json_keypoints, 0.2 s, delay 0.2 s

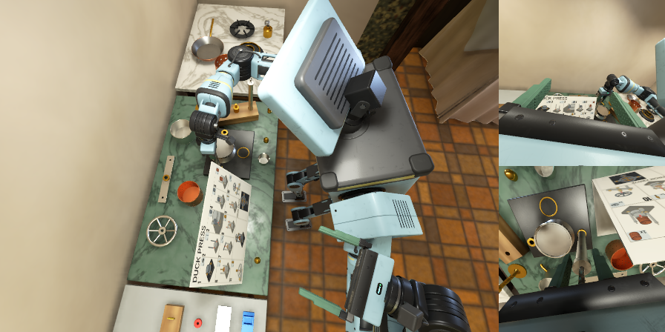R 506 -88 982, 0 0 -100, 12 99 0, 39. L 265 332 1329, 87 -47 -15, -46 -88 8, 110. Base. Camera 390 316 1801, -3 -37 -93, -100 8 0
{"right": {"points": [505.8, -88.2, 1101.9, 502.7, -117.3, 981.9, 509.4, -59.2, 981.9]}, "left": {"points": [160.9, 388.3, 1346.3, 235.1, 274.5, 1333.9, 295.4, 389.2, 1323.5]}, "base": [0.0, 0.0, 0.000]}

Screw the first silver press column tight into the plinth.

{"right": {"points": [505.9, -88.6, 1101.7, 527.0, -108.8, 981.7, 485.1, -67.9, 981.7]}, "left": {"points": [160.9, 388.6, 1346.3, 235.1, 274.7, 1333.8, 295.4, 389.4, 1323.5]}, "base": [-0.1, -0.1, 0.000]}
